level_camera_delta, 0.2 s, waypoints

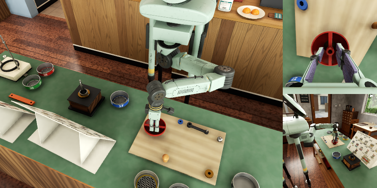R 47 941 655, 0 100 0, -18 0 -98, 38. Base. Camera 1812, -2 74 68, 100 2 0

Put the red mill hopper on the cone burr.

R500502500500500500472 B499500500
